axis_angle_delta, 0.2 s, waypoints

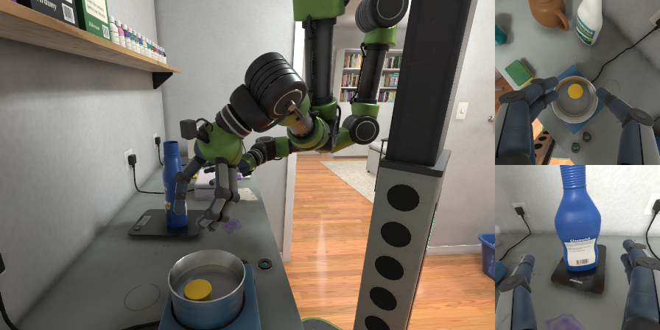R 402 232 1051, 52 81 -25, 84 -54 0, 126, tips 0 -75 146, 12 74 147, -12 74 147. L 107 523 1126, 0 50 -86, 100 0 -1, 55, tips 0 37 146, 12 -36 146, -12 -36 147. Camera -195 748 1315, 62 -73 -29, -76 -65 1

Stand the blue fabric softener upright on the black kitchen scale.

done
